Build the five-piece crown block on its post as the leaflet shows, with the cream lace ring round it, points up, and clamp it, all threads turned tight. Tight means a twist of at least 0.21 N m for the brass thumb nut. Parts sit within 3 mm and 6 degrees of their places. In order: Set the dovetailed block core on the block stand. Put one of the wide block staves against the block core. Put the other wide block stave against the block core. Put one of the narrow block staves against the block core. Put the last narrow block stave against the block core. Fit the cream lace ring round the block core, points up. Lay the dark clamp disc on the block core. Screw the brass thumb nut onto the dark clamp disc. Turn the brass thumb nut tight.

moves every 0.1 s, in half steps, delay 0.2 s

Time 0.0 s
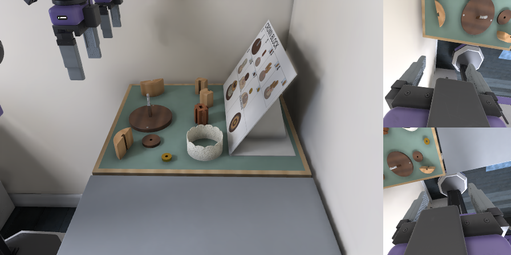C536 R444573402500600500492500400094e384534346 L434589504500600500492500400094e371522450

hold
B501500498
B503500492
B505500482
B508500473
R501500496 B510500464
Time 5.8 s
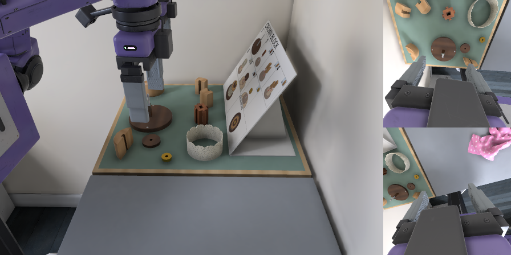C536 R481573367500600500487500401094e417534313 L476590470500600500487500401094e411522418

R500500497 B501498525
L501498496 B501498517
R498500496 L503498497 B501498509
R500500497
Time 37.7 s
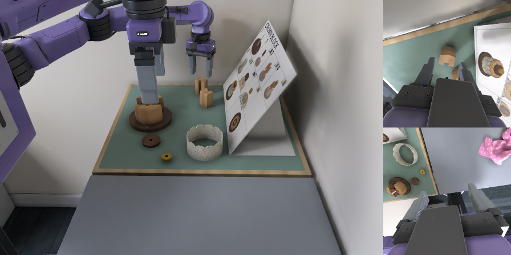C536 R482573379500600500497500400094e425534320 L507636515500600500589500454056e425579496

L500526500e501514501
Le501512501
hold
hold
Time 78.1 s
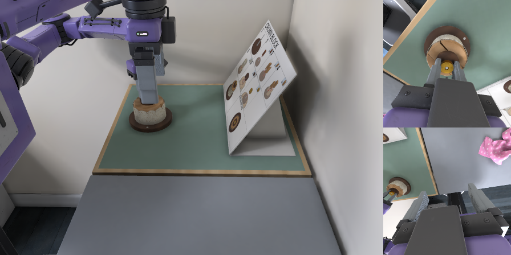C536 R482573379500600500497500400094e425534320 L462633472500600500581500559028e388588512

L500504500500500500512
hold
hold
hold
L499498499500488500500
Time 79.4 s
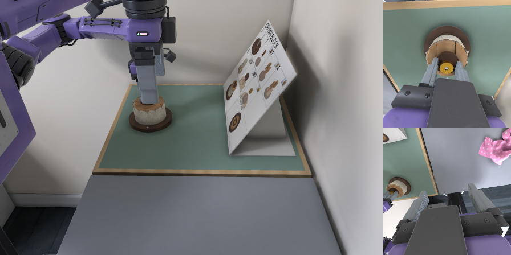C536 R482573379500600500497500400094e425534320 L462634472500600500516500599040e388588512

L501500499500352500500
L501500499500352500500
L501500499500352500500
L500500500500352500500
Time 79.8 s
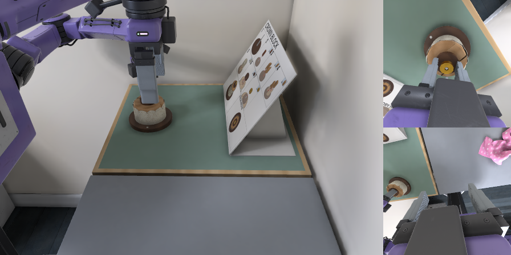C536 R482573379500600500497500400094e425534320 L462634472500600500438500579040e388588512

L500500500501354501500
L500500500501354501500
L500500500500354500500
L501498499500352500500
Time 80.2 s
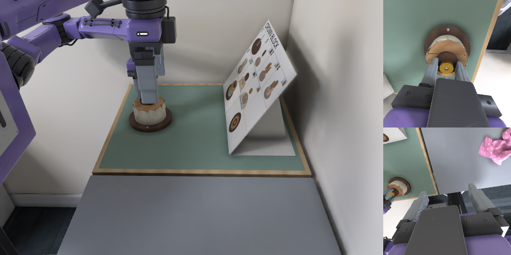C536 R482573379500600500497500400094e425534320 L462634472500600500400500508040e388588512

L500498500500352500500
L501498501500352500500
L501500501500352500500
L501500501500352500500
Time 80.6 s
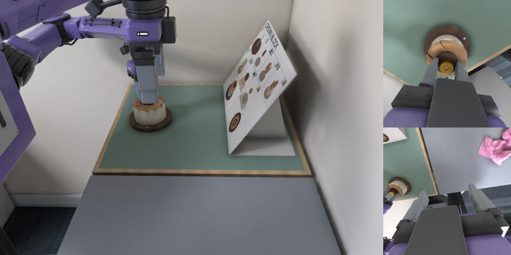C536 R482573379500600500497500400094e425534320 L462633472500600500426500433040e388587512

L500500500500352500500
L500500500500352500500
L500500500500352500500
L500500500500352500500
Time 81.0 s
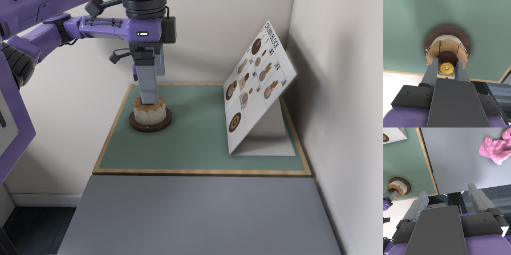C536 R482573379500600500497500400094e425534320 L462634472500600500499500400040e389587512

L499500501500352500500
L499500501500354500500
L497500500499354499500
L499500499499366499500
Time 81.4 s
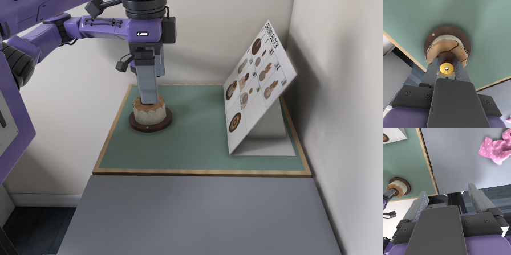C536 R482573379500600500497500400094e425534320 L462634473500600500573500432040e389587512

L499500499500386500500
L500500500500418500500
hold
L500498500500480500500
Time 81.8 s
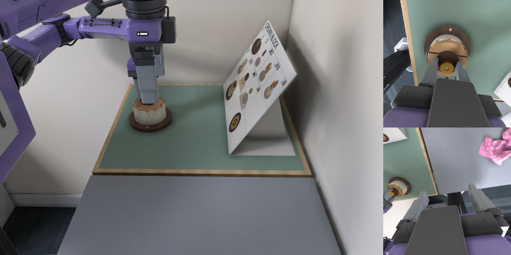C536 R482573379500600500497500400094e425534320 L462634472500600500600500497040e388588512

hold
hold
hold
L500500500500500500475
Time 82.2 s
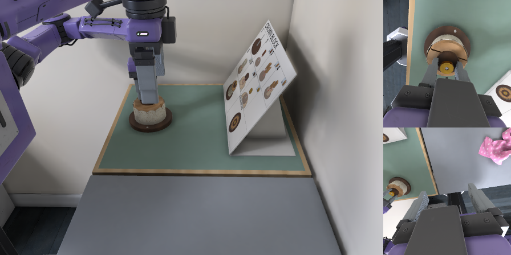C536 R482573379500600500497500400094e425534320 L462633473500600500599500511040e388588512

hold
hold
hold
L500500500500512500500
L500500500500534500500
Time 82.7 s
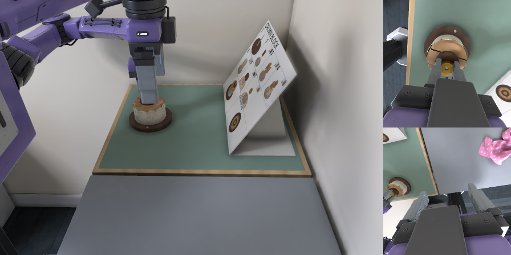C536 R482573379500600500497500400094e425534320 L462633473500600500599500511027e388588512

L500500500500566500500
L500500500500602500500
L500500500500626500500
L500500500500640500500
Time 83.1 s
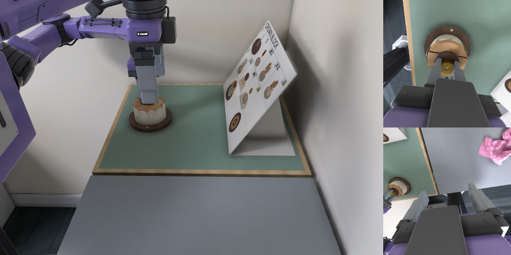C536 R482573379500600500497500400094e425534320 L462633473500600500599500489027e388588512

L501500499500646500500
L501500499500648500500
L499500499500648500500
L499500499500648500500
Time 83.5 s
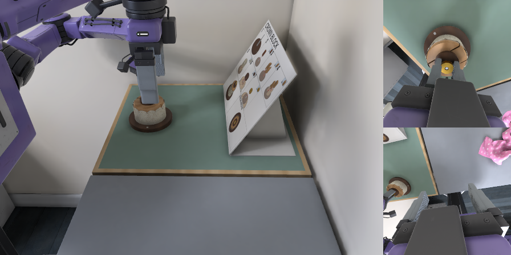C536 R482573379500600500497500400094e425534320 L462633472500600500564500423027e388587512

L499500499500648500500
L499500499500648500500
L499500499500648500500
L499500499500648500500
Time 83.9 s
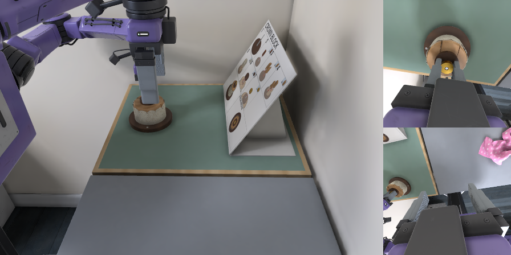C536 R482573379500600500497500400094e425534320 L462634472500600500487500401027e388587512

L499500499500648500500
L499500499500648500500
L497500500500648500500
L497500500500648500500
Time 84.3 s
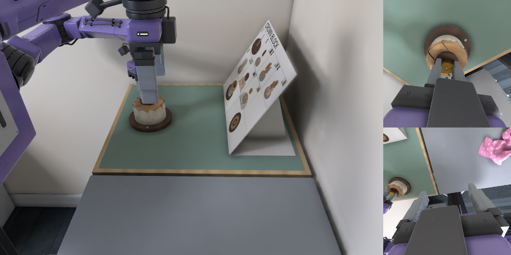C536 R482573379500600500497500400094e425534320 L462634472500600500418500442027e389587512

L497502500500648500500
L497502500500648500500
L499502501500648500500
L499502501500648500500
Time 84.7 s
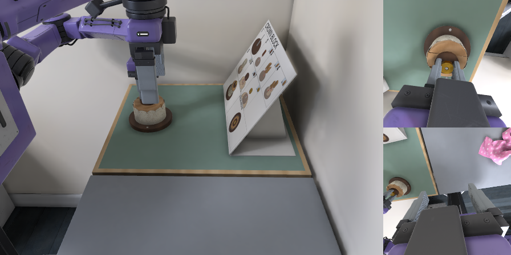C536 R482573379500600500497500400094e425534320 L462634472500600500402500521027e388588512

L499502501500648500500
L499502501500648500500
L499502501500648500500
L499502501500648500500
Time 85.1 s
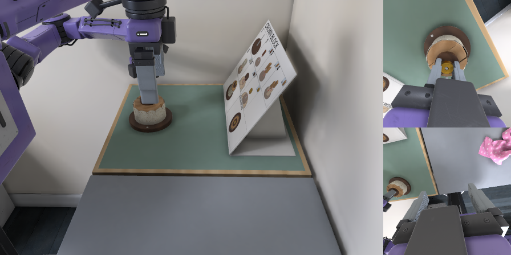C536 R482573379500600500497500400094e425534320 L462634472500600500440500580027e388588512

L499502501500648500500
L499502501500648500500
L500502500500634500500
L500502500500614500500
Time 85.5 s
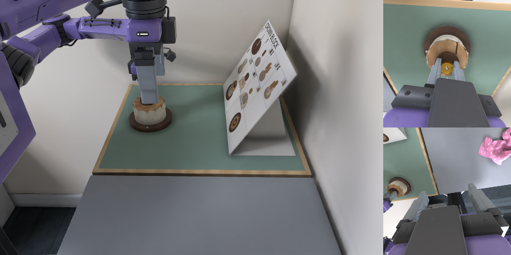C536 R482573379500600500497500400094e425534320 L462634472500600500528500596027e388588512

L500500500500580500500
L500500500500546500500
hold
hold
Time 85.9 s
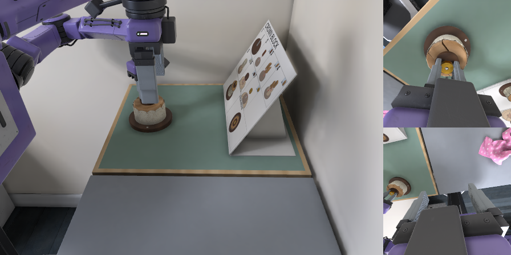C536 R482573379500600500497500400094e425534320 L462634473500600500578500563027e388588512

hold
hold
L500500500500500500513
hold
hold
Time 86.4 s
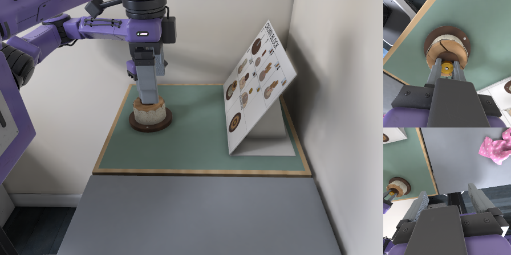C536 R482573379500600500497500400094e425534320 L462634473500600500581500559027e388588512

hold
L500500500500496500500
L499500499500478500500
L499500499500454500500
L499500499500420500500
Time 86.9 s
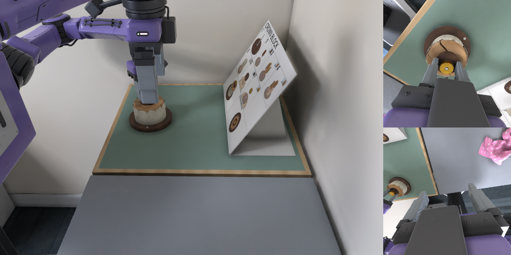C536 R482573379500600500497500400094e425534320 L462634473500600500581500559040e388588512

L500500500500390500500
L500500500500372500500
L500500500500364500500
L499500499500360500500
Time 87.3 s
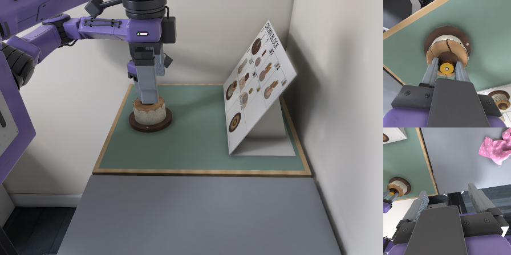C536 R482573379500600500497500400094e425534320 L462634472500600500554500584040e388588512

L500500497500358500500
L500500497500358500500
L501500499500360500500
L500500500500360500500
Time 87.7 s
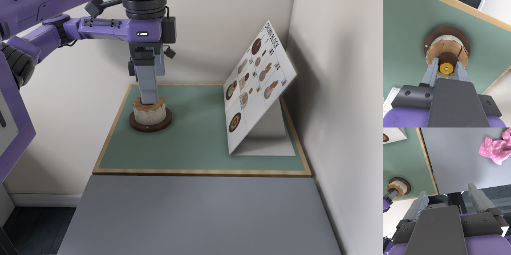C536 R482573379500600500497500400094e425534320 L462634472500600500480500598040e388588512

L500498500500360500500
L500498500500358500500
L501500499500358500500
L501500499501360501500
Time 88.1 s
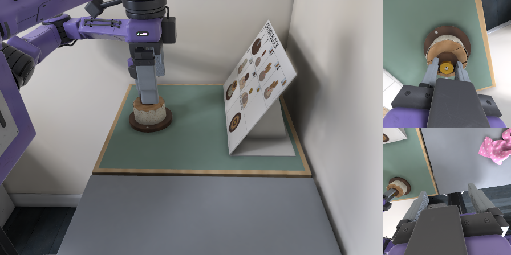C536 R482573379500600500497500400094e425534320 L462634472500600500417500555040e388588512

L501500499500360500500
L500500500500360500500
L500500500500358500500
L500500500499358501500
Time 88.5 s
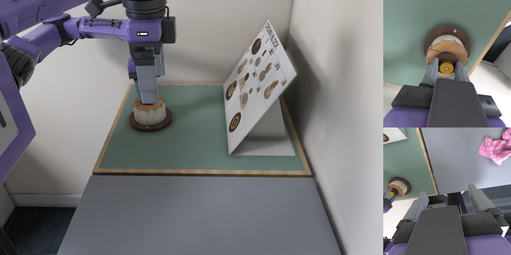C536 R482573379500600500497500400094e425534320 L462634472500600500402500480040e388587512

L501498501500360500500
L501498501500360500500
L500500500500360500500
L500500500500358500500
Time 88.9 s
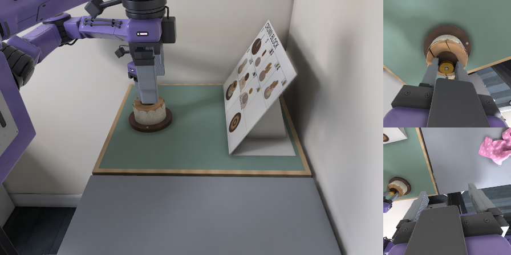C536 R482573379500600500497500400094e425534320 L462634472500600500445500417040e389587512

L500500500500358500500
L499500501500360500500
L499500501500360500500
L499500501499360499500
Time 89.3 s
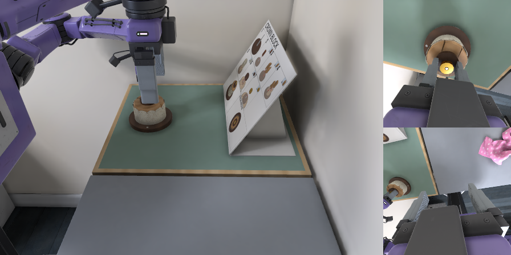C536 R482573379500600500497500400094e425534320 L462634472500600500520500402040e389587512

L500498500499362499500
L500500500500380500500
L499500499500406500500
L499500499500440500500
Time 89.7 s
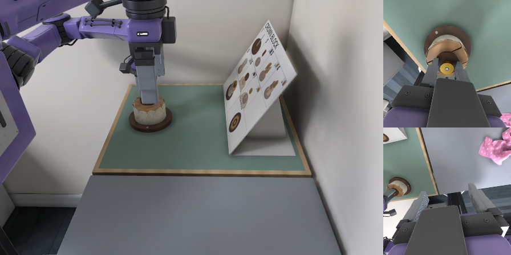C536 R482573379500600500497500400094e425534320 L462634473500600500583500444040e388588512

hold
hold
hold
hold
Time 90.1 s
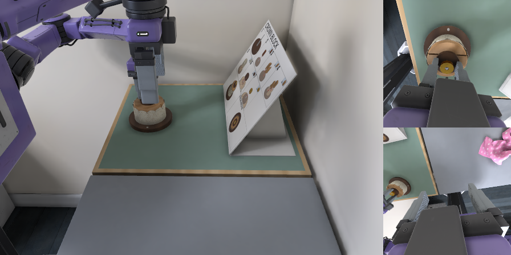C536 R482573379500600500497500400094e425534320 L462634472500600500599500483040e388588512

L500500500500500500476
hold
hold
hold
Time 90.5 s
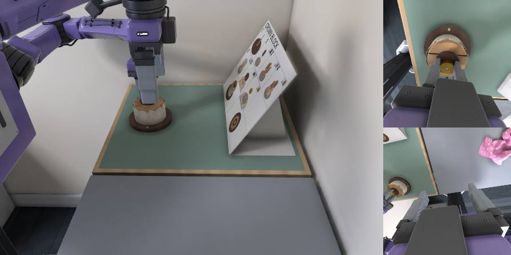C536 R482573379500600500497500400094e425534320 L462634472500600500599500485027e388588512

L500500500500504500500
L500500500500522500500
L500500500500546500500
L500500500500582500500
L500500500500610500500
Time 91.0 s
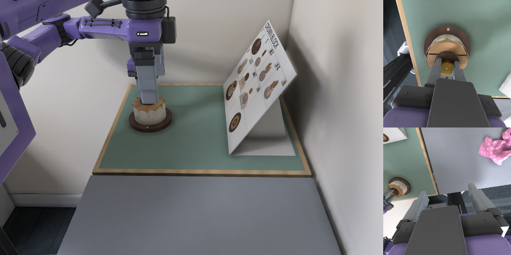C536 R482573379500600500497500400094e425534320 L462634472500600500598500479027e388588512

L500500500500630500500
L500500500500636500500
L500500500500640500500
L500500500500640500500
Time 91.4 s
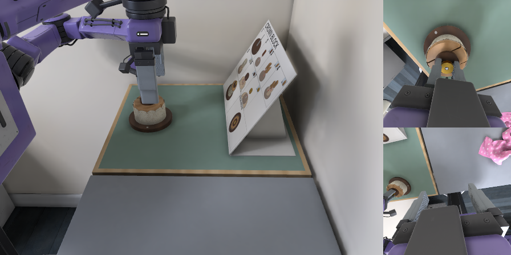C536 R482573379500600500497500400094e425534320 L462634472500600499569500428027e388588512

L500500500500640500500
L500500500500640500500
L499500499500642500500
L499500499500642500500
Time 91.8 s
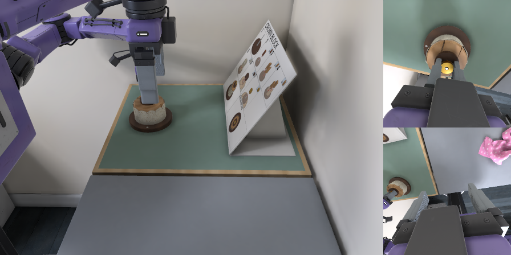C536 R482573379500600500497500400094e425534320 L462634472500600500508500400027e388587512

L499500499500642500500
L499500499500640500500
L499500499500640500500
L499500499500640500500
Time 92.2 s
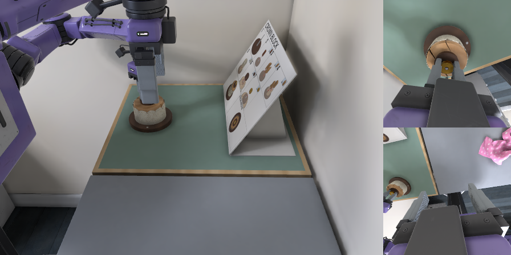C536 R482573379500600500497500400094e425534320 L462634472500600500428500431027e388587512

L499500499500642500500
L499500499500642500500
L497500500500642500500
L497500500500640500500
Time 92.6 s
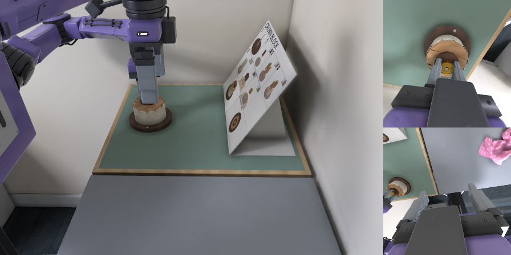C536 R482573379500600500497500400094e425534320 L462634472500600500400500501027e388587512

L497500500500640500500
L497500500500640500500
L497500500500642500500
L499500501500642500500
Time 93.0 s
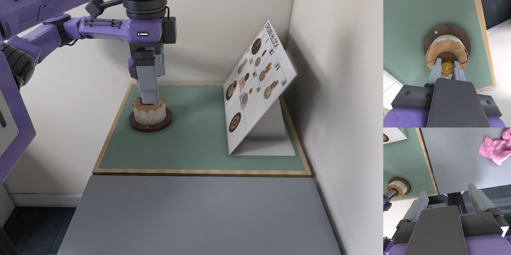C536 R482573379500600500497500400094e425534320 L462634472500600500430500572027e388588512

L499500501500642500500
L499500501500640500500
L499500501500640500500
L499500501500636500500
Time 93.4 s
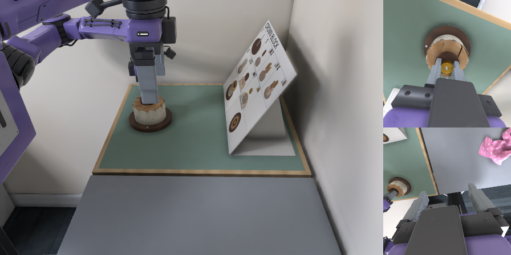C536 R482573379500600500497500400094e425534320 L462634472500600500502500600027e388588512

L499500501500620500500
L499500501500594500500
L499500501500560500500
hold
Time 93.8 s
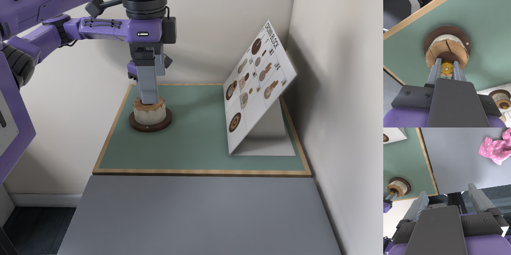C536 R482573379500600500497500400094e425534320 L462634472500600500568500574027e388588512

L499500501500512500500
hold
hold
hold
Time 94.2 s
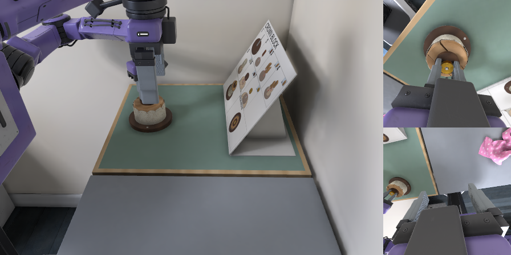C536 R482573379500600500497500400094e425534320 L462634472500600500581500559027e388588512

L499500501500498500513
hold
hold
hold
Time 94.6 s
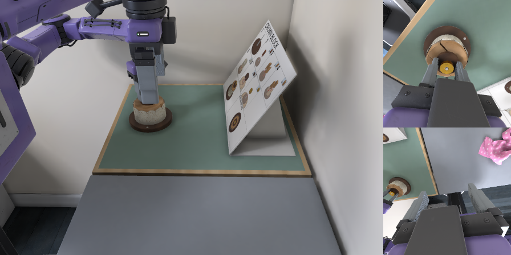C536 R482573379500600500497500400094e425534320 L462634473500600500581500559040e388588512

L501500499500488500500
L501500499500468500500
L499500499500436500500
L499500499500404500500
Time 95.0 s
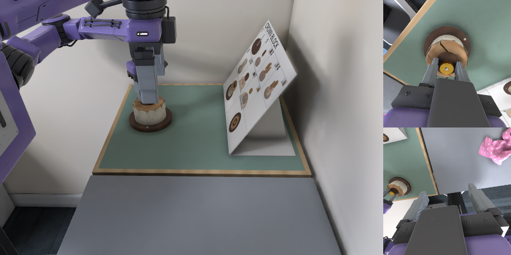C536 R482573379500600500497500400094e425534320 L462634473500600500579500562040e388588512

L499500499500380500500
L499498499500366500500
L500498500500360500500
L500500500500360500500
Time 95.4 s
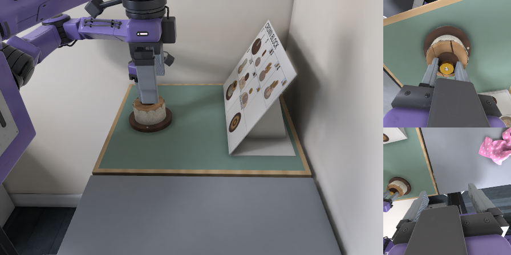C536 R482573379500600500497500400094e425534320 L462634472500600500537500593040e388588512

L501500499500360500500
L500500497500360500500
L500500497500358500500
L499500499500358500500
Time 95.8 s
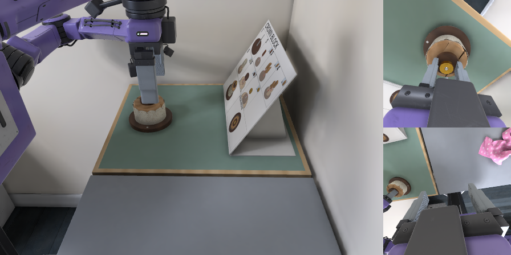C536 R482573379500600500497500400094e425534320 L462634472500600500461500592040e388588512

L500500500500358500500
L500500500500360500500
L501500499500360500500
L501500499500360500500
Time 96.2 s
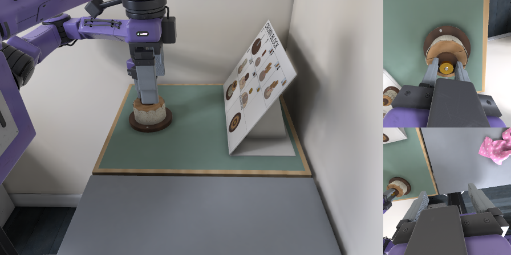C536 R482573379500600500497500400094e425534320 L462634472500600500407500537040e388588512

L501498499500358500500
L501498501500358500500
L501498501500360500500
L501500501500360500500
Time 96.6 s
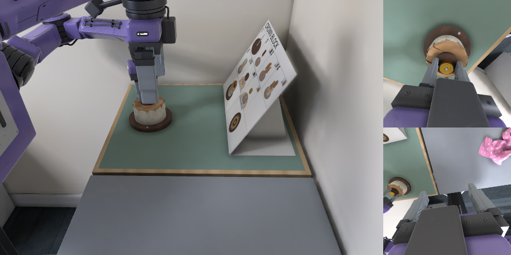C536 R482573379500600500497500400094e425534320 L462634472500600500408500461040e388588512

L500500500500360500500
L500500500500358500500
L500500500500358500500
L500500500499358499500
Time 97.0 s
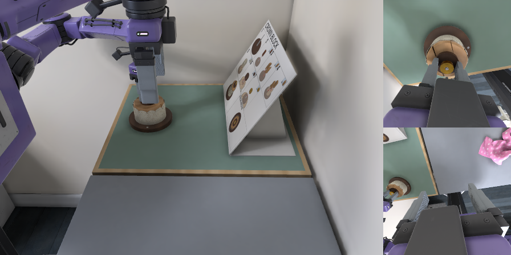C536 R482573379500600500497500400094e425534320 L462634472500600500462500407040e389587512

L500500500499360499500
L499500501499360499500
L499498501500360500500
L499500501500360500500
